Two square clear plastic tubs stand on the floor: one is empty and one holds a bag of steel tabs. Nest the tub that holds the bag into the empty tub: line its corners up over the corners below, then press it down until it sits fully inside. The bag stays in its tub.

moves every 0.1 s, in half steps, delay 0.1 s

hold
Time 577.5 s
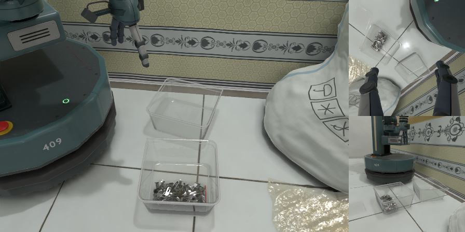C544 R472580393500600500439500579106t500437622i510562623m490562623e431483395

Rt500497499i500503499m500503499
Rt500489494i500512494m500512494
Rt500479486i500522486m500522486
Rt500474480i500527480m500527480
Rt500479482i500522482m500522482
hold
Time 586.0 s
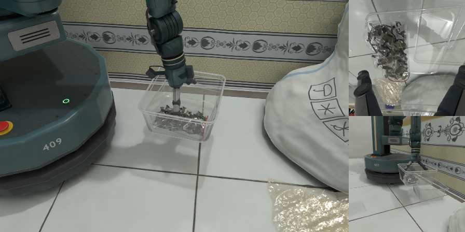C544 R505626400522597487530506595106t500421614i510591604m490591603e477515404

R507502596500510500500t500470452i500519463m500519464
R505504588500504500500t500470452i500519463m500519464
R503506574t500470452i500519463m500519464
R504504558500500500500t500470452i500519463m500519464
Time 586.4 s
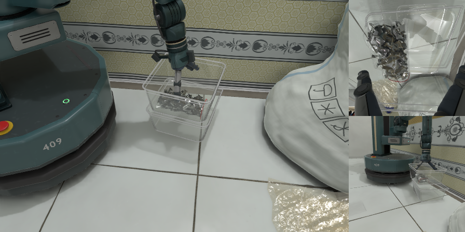C544 R507627421521597486536506593106t500421614i510591604m490591603e481516424

R502502540t500470452i500519463m500519464
R502500524t500470452i500519463m500519464
R500498510t500470452i500519463m500519464
Rt500470452i500519463m500519464
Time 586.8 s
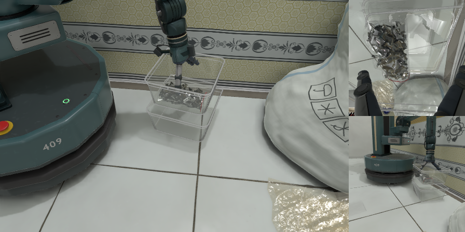C544 R507628429521597486536506593106t500421614i510591604m490591603e482518433

Rt500470452i500519463m500519464
Rt500470452i500519463m500519464
R500500500t500470452i500519463m500519464
R500512500t500470452i500519463m500519464
R498526498500502500500t500470452i500519463m500518465e500528494
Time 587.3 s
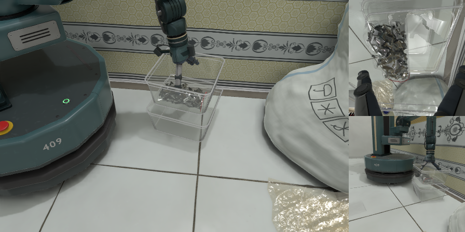C544 R507629429521597486536506593106t500421614i510591604m490591603e482518433

R498544498t500470452i500519463m500518465
R498558500500502500500t500470452i500519463m500518465
R498564500t500470452i500519463m500518465
R498562500t500470452i500519463m500518465
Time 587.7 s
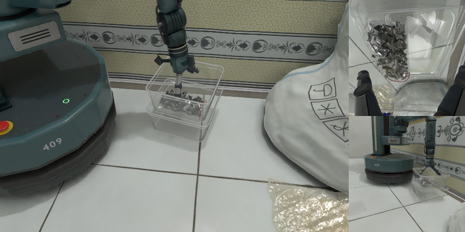C544 R507639429520597486537506593106t500421614i510591604m490591603e483528432

R498552500t500470452i500519463m500518465
R498538500t500470452i500519463m500518465
R500526500t500470452i500519463m500518465
R500518500t500470452i500519463m500518465
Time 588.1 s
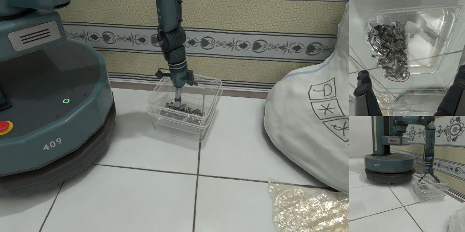C544 R507651429520597486538506592106t500421614i510591604m490591603e484540433

R498514500t500470452i500519464m500518465
R498510500t500470452i500519463m500518465
R498514500t500470452i500519464m500518465
R498518500t500470452i500519463m500518465
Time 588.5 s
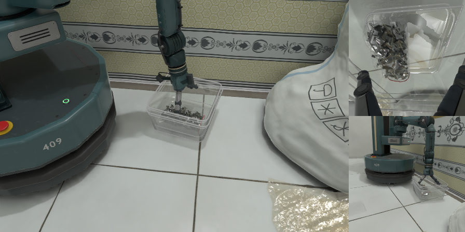C544 R507654429521597485538506592106t500421614i510591604m490591603e484543433

Rt500470452i500519463m500518465
Rt500471452i500519463m500518465
Rt500471452i500519463m500518465
Rt500471452i500519463m500518465
Rt500477473i500509489m500508489
R498516500t500492492i500499501m500499501
R498514500t500495495i500496504m500496504
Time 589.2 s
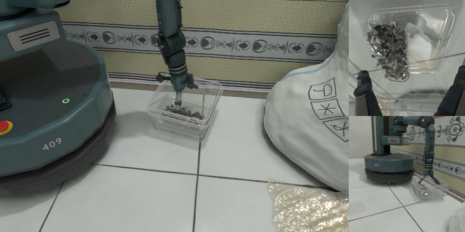C544 R507654429521597486538506592106t500421613i510590604m490591603e484543433

R498512500t500493493i500495504m500494505
R500502500t500497497m500493505
R500494502t500499499i500497502m500496502
R502492504i500502498m500510490
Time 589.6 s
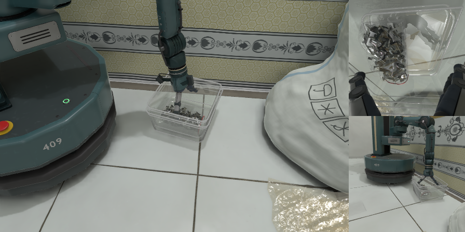C544 R507655429520597486537506593106t500417609i510585609m490583611e484544433

R502494504t500508506i500497503m500508494
R502492504t500516510i500491507m500501499
R502480502t500522512i500485510m500493506
R500464502t500516508i500485508m500492506
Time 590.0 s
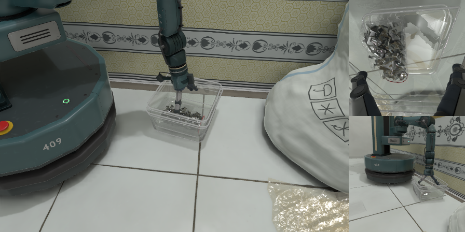C544 R508654430520597486538506593106t500423613i510583611m490584610e484543434

R498442500t500488492i500504496m500499499
R496420500m500502497
R486406502m500504496
R474404502
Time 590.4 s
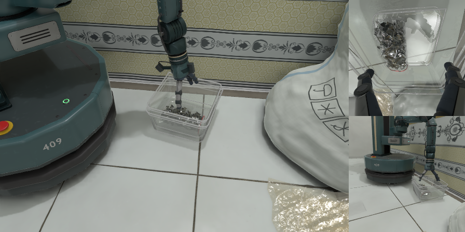C544 R508642430521597486538506593106t500425615i510577614m490579613e484531434

R456414502
R446430504
R454452504
R468472504
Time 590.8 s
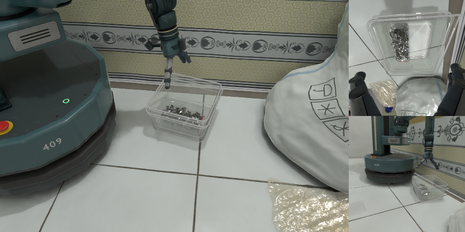C544 R499623431521597486537505593106t500418610i510581611m490582611e476512434

R484488500
hold
R498500500
hold
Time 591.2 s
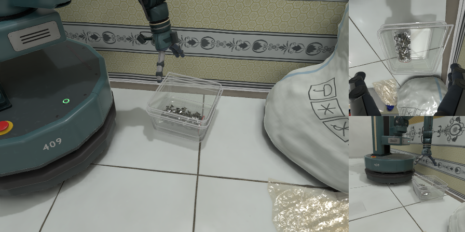C544 R495619431520597486537506593106t500418610i510581611m490582611e473508435

hold
hold
hold
hold
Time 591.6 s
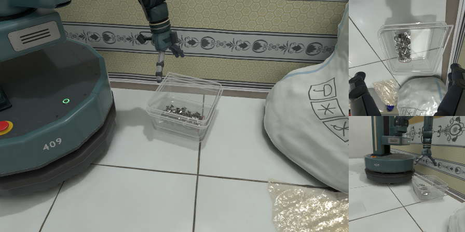C544 R495619431520597486538506593106t500418610i510581611m490582611e473508435

hold
hold
hold
hold
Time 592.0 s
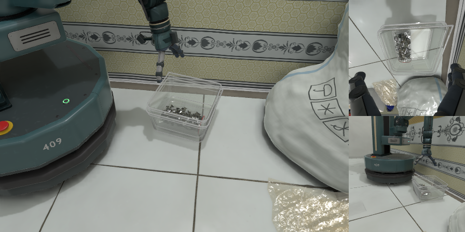C544 R495619431520597486538506593106t500418610i510581611m490582611e473508435

done
